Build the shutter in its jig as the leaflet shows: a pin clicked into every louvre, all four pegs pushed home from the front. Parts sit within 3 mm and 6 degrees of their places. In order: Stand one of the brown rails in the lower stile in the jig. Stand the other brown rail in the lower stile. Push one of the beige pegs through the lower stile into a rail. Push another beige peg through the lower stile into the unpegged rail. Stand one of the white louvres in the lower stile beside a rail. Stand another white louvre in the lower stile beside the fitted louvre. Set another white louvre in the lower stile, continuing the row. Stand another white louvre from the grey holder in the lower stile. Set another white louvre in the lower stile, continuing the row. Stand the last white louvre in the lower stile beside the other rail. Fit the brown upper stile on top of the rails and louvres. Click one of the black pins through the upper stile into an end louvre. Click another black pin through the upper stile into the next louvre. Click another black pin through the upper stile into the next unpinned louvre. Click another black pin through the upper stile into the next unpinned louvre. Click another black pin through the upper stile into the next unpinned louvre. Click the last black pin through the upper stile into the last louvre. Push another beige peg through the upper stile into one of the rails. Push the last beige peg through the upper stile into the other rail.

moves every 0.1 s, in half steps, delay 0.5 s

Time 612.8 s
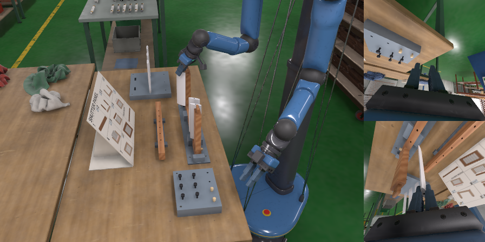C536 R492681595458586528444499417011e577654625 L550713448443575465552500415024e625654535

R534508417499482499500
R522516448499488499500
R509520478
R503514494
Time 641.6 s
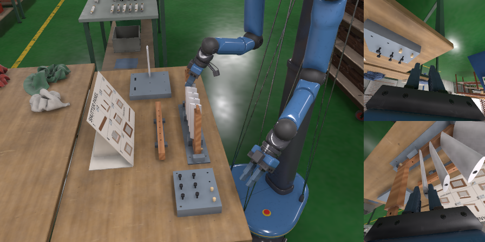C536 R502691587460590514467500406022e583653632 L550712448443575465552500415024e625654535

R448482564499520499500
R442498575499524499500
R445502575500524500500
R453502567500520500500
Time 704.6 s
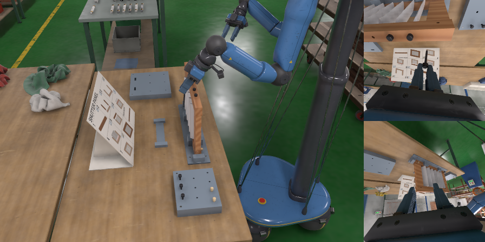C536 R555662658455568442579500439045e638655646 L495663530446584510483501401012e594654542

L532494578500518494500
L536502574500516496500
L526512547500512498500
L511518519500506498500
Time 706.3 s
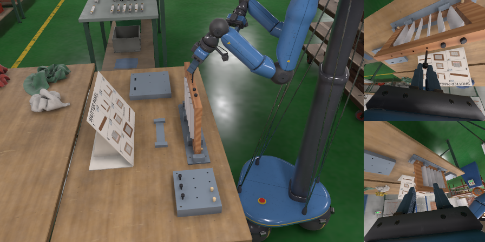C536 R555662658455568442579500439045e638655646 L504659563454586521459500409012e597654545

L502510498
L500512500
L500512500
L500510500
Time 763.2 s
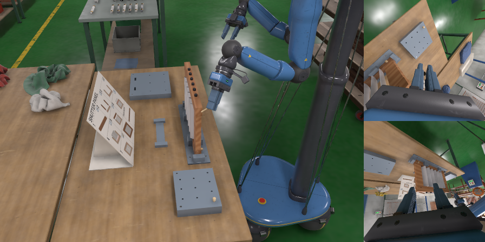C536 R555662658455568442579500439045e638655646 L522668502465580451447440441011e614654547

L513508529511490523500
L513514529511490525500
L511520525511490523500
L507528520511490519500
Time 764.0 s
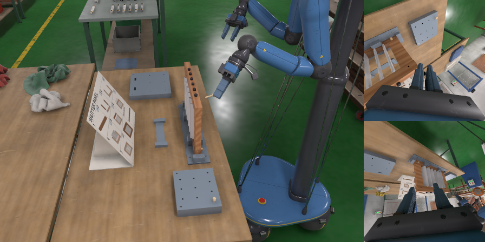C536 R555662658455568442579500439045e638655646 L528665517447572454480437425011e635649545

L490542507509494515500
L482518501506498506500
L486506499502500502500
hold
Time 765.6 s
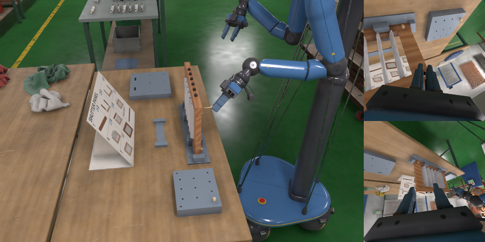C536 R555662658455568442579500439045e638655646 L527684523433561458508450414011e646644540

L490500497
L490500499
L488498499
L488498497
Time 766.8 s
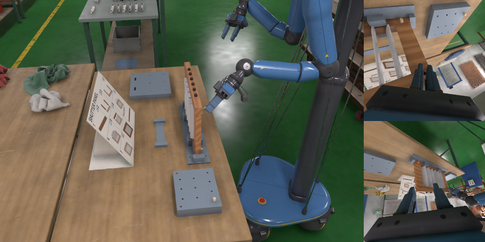C536 R555662658455568442579500439045e638655646 L520685522433561458508450414011e639647542

L490498497502500496500
L490498497502500496500
L490498499500500496500
L490498499
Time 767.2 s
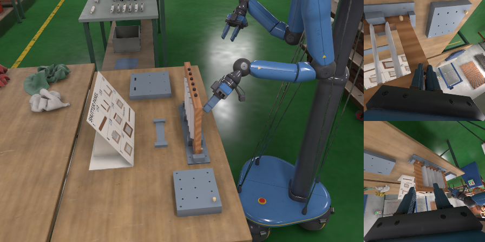C536 R555662658455568442579500439045e638655646 L517685522434562458508450414011e637648543

L488500499
L490500499
L496500500
L502502500500500504500
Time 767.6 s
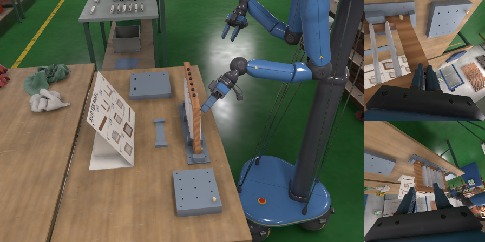C536 R555662658455568442579500439045e638655646 L515685522436565459506451413011e633650543

L506502500
L508502500500500504500
L510500501500500504500
L512500501500500504500
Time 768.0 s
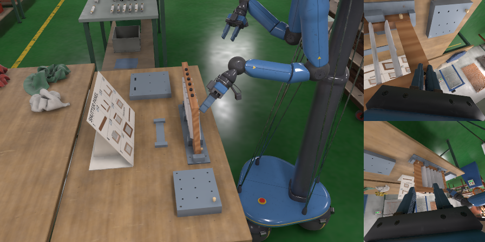C536 R555662658455568442579500439045e638655646 L514685522437565459506451413011e631650544

L510500501
L506500500
hold
hold
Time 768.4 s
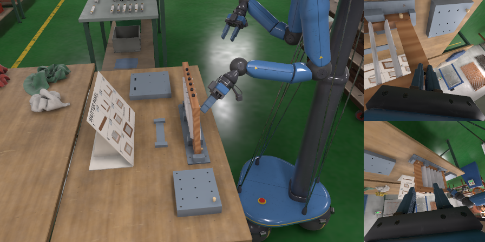C536 R554662658455568442579500439045e638655646 L515685522434563459507451413011e633650543

L500500500500500500513
L500500500
hold
hold
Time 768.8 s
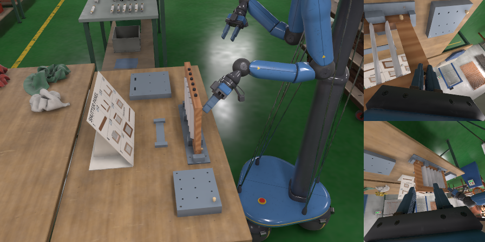C536 R555662658455568442579500439045e638655646 L517685522434562459508451413011e636649543

hold
hold
hold
hold
L514500501
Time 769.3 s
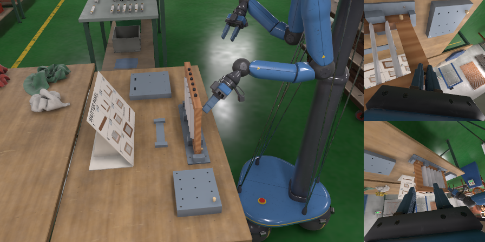C536 R555662658455568442579500439045e638655646 L517685522434562459508451413011e636649543

L528498501498500500506
L536486500496502494500
L534472496495504486500
L517462487493508476500
L497456478492510468500
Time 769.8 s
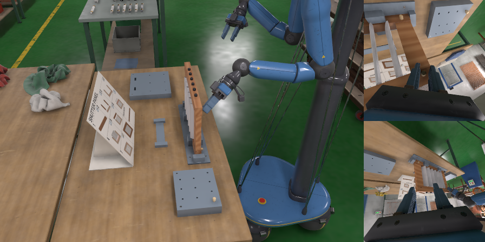C536 R555662658455568442579500439045e638655646 L517685522434562459508451413024e636649543

L487462473490510467500
L487474471491508472500
L492482470493508476500
L496490468493508478500
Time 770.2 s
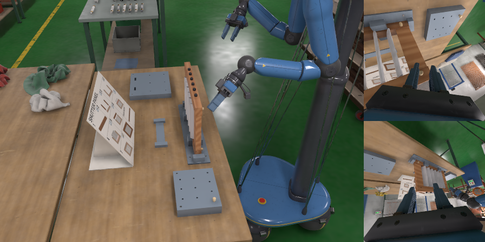C536 R555662658455568442579500439045e638655646 L524682522436565458504448415030e641647543

L496496462491508476500
L496502456491510474500
L496508456493510476500
L496512458493508478500
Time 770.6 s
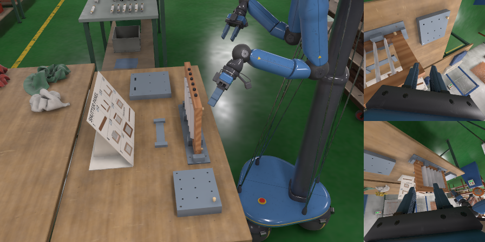C536 R554662658455568442579500439045e638655646 L523674516449575458485444418030e630651546

L497518452491510478500
L499524446491512476500
L501524448493510476500
L500524454493510480500
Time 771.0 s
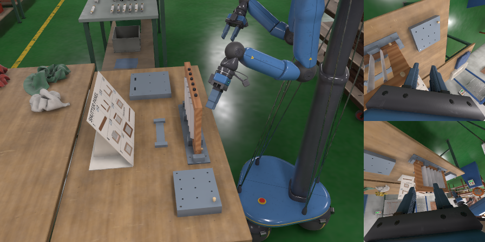C536 R555662658455568442579500439045e638655646 L522673508461581456469444424030e618653547

L499534448491510478500
L499540440491512476500
L501538444491512478500
L503536450493510480500
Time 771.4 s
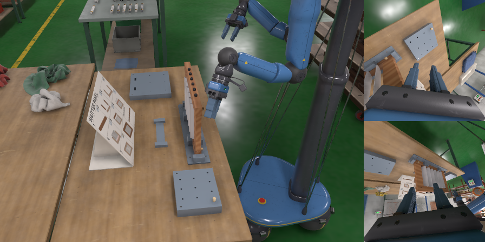C536 R555662658455568442579500439045e638655646 L521677497472584454453447430030e609654546

L503542446493512478500
L503546440491514476500
L503544446491512478500
L502540452491510480500
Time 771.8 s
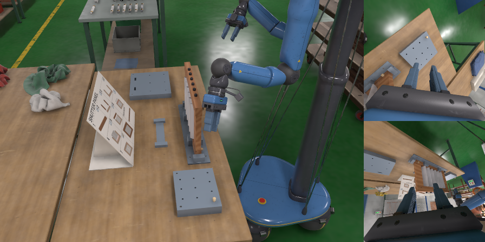C536 R555662658455568442579500439045e638655646 L521685485483586451438453437030e602655544

L503544450491512478500
L503550446491512476500
L502544452491512478500
L504538458493512480500
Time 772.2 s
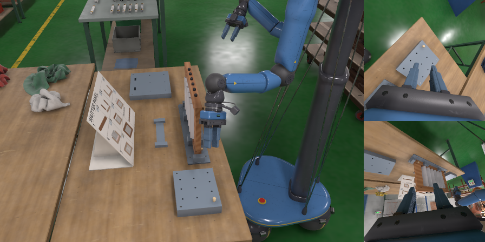C536 R555662658455568442579500439045e638655646 L521694473494585448425462446030e595654540

L504540458493512478500
L504546456491512476500
L506546456489514473500
L506540462491514476500
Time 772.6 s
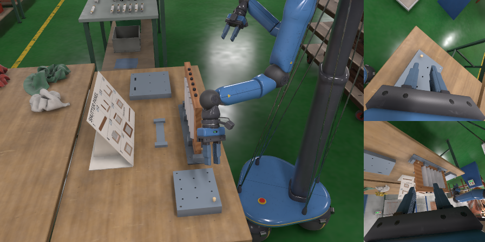C536 R555662658455568442579500439045e638655646 L522705461504582442415473456030e588653535

L503528474493510482500
L501516484495506488500
L500506494
hold
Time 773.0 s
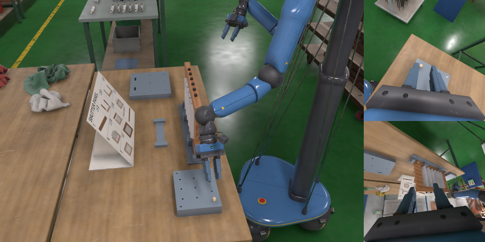C536 R555662658455568442579500439045e638655646 L523714451513577437407487465030e581650530

L502500500
hold
hold
hold
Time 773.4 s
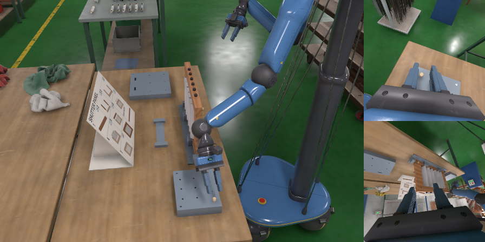C536 R554662657455568442579500439045e638655646 L523721445519571432404499473030e574647525

hold
L500508500
L500518500
L500530500502500498500
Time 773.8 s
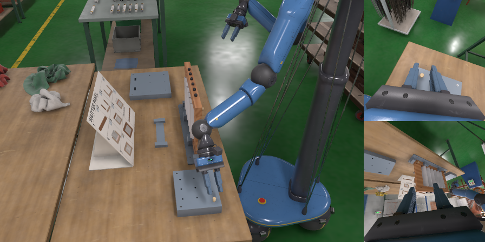C536 R555662658455568442579500439045e638655646 L524722445519570431404499473030e574647525

L502536500
L500530500
L500522502
L500510500
L502504500
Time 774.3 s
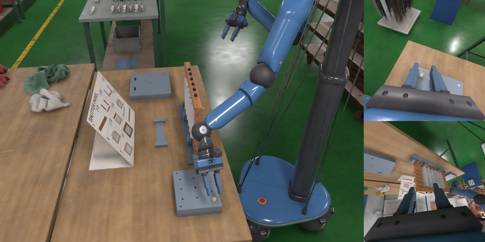C536 R555662658455568442579500439045e638655646 L524724445519571432404500473030e573647524

hold
hold
L500500500500500500470
hold
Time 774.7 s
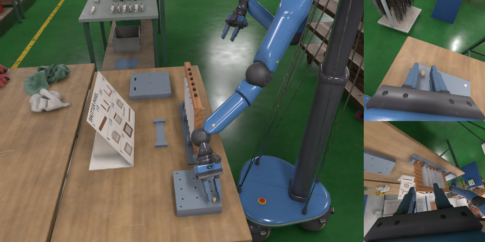C536 R554662657455568442579500439045e638655646 L524731445520571432404501473030e568644521

hold
hold
hold
hold
hold
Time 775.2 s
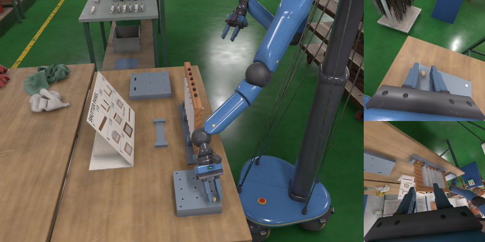C536 R555662658455568442579500439045e638655646 L524731445519571432404500473030e567644521

hold
L500486500
L500470500
L502450502
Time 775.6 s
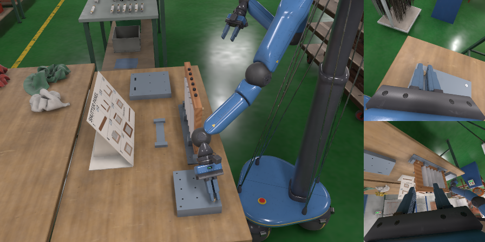C536 R555662658455568442579500439045e638655646 L524731445519571432404500473011e567644521

L503436510500498504500
L508446542505492512500
L512462575511488519500
L515474593513484525500
L515478601515482527500
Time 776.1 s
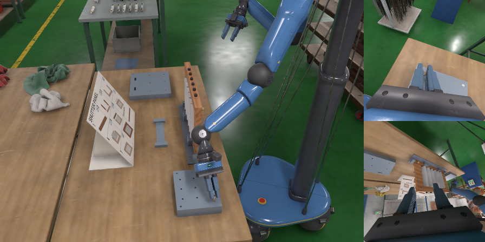C536 R554662657455568442579500439045e638655646 L524726445519571432404500473011e570645522

L513482595515484525500
L512484585515484521500
L510486577515486519500
L510488575513486519500
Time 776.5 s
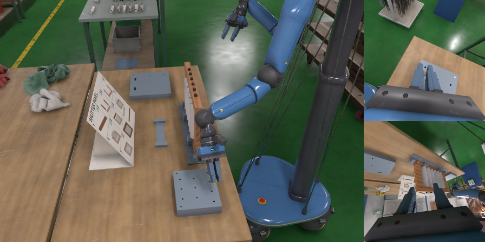C536 R555662658455568442579500439045e638655646 L525716456515577437406491467011e582651531

L510486583513484521500
L509482591515484523500
L510484583515484519500
L508486571513486517500
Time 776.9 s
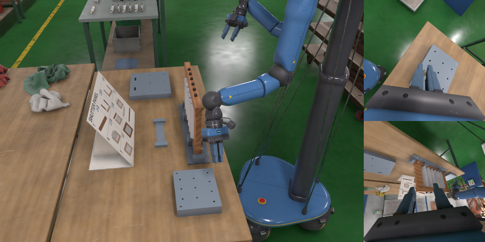C536 R555662658455568442579500439045e638655646 L528711476507585447414479454011e595654540

L506484578513486519500
L507484589515484521500
L506484584515484519500
L504486574515486517500
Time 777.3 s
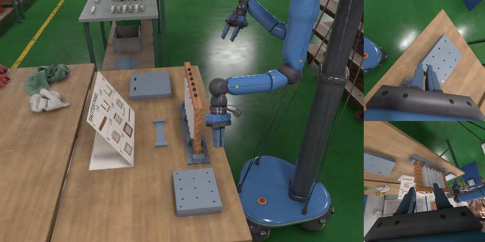C536 R555662658455568442579500439045e638655646 L530707495499590457423471443011e606655545

L504486576515484519500
L502484584515484519500
L502482586515484519500
L502484582515484519500
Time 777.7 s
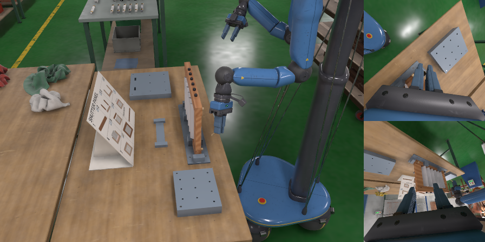C536 R555662658455568442579500439045e638655646 L532704512490593465435467432011e615654547

L498486578515486519500
L498486576513486517500
L496484584515484519500
L493484590517484521500
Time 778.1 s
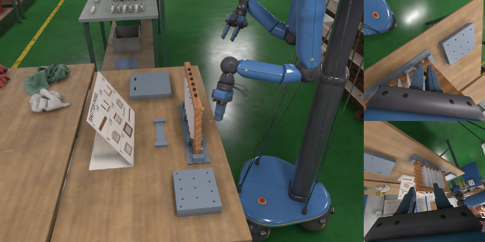C536 R555662658455568442579500439045e638655646 L533700530480594473448467421011e623653545

L492486582515486519500
L492488572513486517500
L490486580513486517500
L487484591515484521500
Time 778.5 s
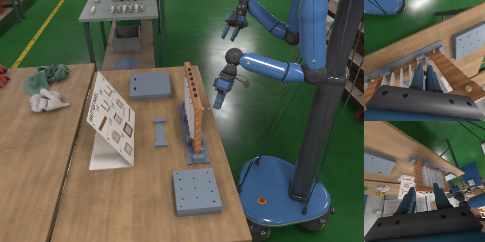C536 R555662658455568442579500439045e638655646 L533696548470593480462469413011e627651539

L488486585515486519500
L488488575513488517500
L486488575513488517500
L482486583515486519500
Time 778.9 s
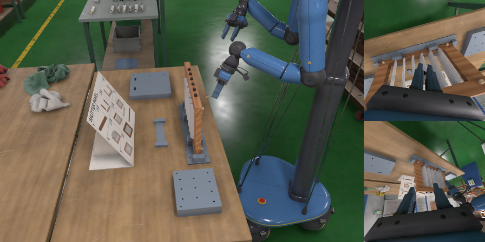C536 R555662658455568442579500439045e638655646 L531693565459590485477474406011e624652533

L479484593517484523500
L477484601517484525500
L475486597517486523500
L474488585515488519500
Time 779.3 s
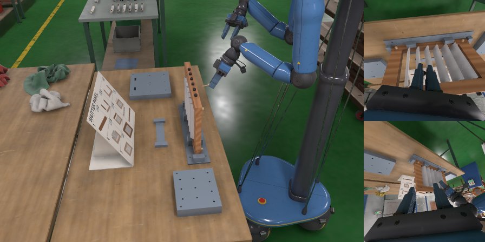C536 R555662658455568442579500439045e638655646 L528690584448585489490481402011e615653533

L475492551509492513500
L477496519
L484498503502500502500
hold
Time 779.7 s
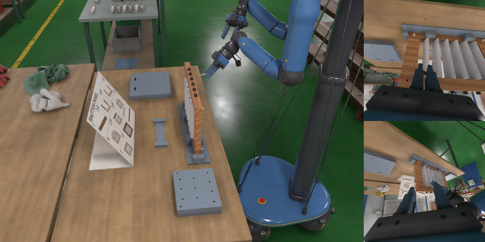C536 R555662658455568442579500439045e638655646 L524687605435575492504493400011e606654541

hold
hold
hold
hold
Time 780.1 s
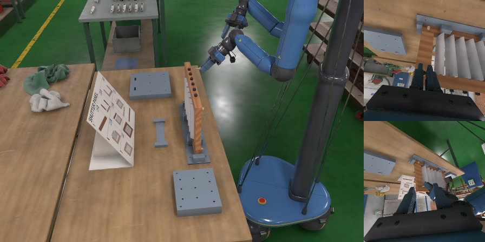C536 R555662658455568442579500439045e638655646 L518685614430571493510499400011e600654550

hold
hold
hold
L496498498
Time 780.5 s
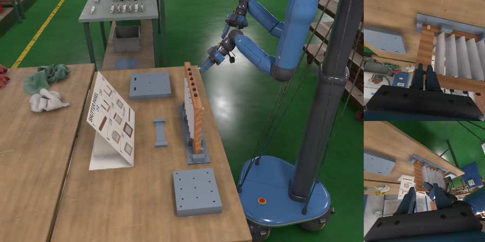C536 R555662658455568442579500439045e638655646 L518685614429570493510500400011e600654550

L492498498
L490500499
L490500499
L490498497
L490498497
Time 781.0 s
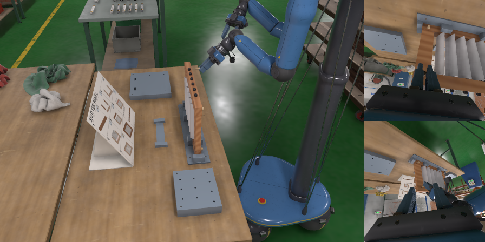C536 R555662658455568442579500439045e638655646 L518685614429570493510500400011e600654550

L488500499
L488500499
L490500499
L490500499
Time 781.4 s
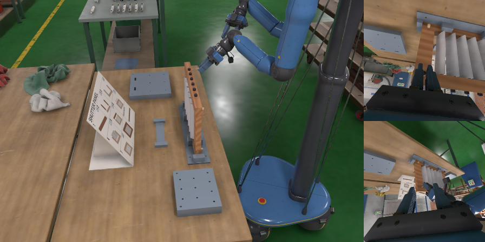C536 R555662658455568442579500439045e638655646 L516685614429570493510499400011e600654551

L488500497
L488500497
L488502499
L488500499
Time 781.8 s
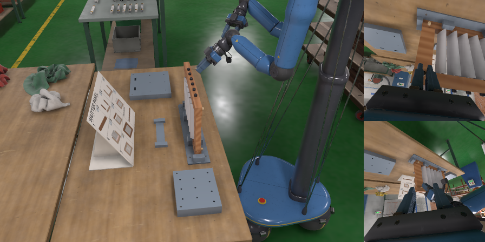C536 R555662658455568442579500439045e638655646 L513685614429570493510500400011e599654552

L488500497500500498500
L490498497
L490498499500500496500
L490498499
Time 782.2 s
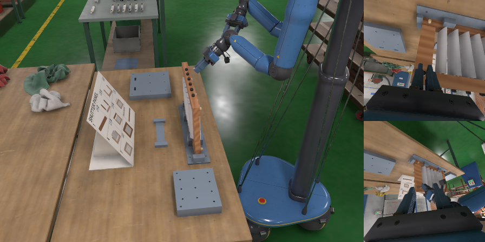C536 R555662658455568442579500439045e638655646 L511685613429570493510500400011e598654552

L490498499500500496500
L490498497500500496500
L490498497
L490498499500500498500
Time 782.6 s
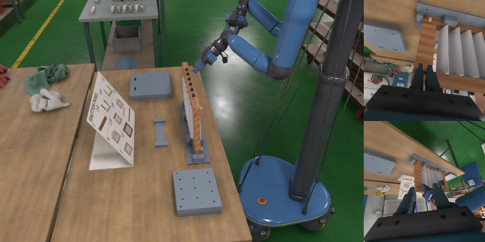C536 R555662658455568442579500439045e638655646 L509685613430571493510499400011e597654553

L488498499
L490500497
hold
L500500500500498504500
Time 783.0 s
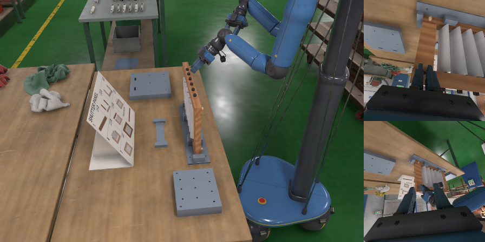C536 R555662658455568442579500439045e638655646 L506685613432573493510499400011e595654555

L504500500
L506500500500500504500
L510500501500500504500
L514500501500500504500
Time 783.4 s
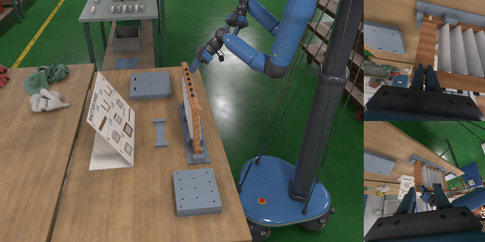C536 R555662658455568442579500439045e638655646 L505685613434574493509499400011e594653556

L512500501500500504500
L506500500
hold
hold
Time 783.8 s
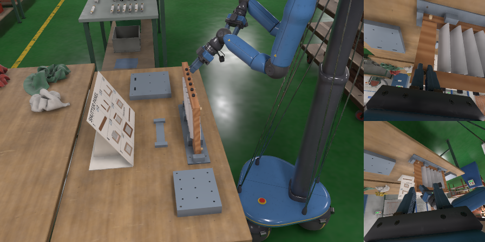C536 R554662658455568442579500439045e638655646 L505685613432573493510499401011e595653555

hold
L500500500500500502513
hold
hold
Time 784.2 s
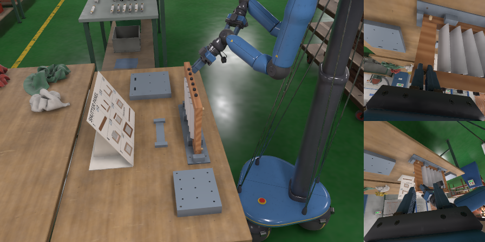C536 R555662658455568442579500439045e638655646 L508685613430571492510499401011e596654554

hold
hold
hold
L510500501
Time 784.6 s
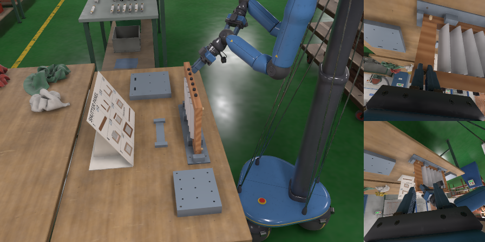C536 R555662658455568442579500439045e638655646 L507685613430571492510500401011e596654554

L522498501
L540496502
L554490505
L562474505
L564458507
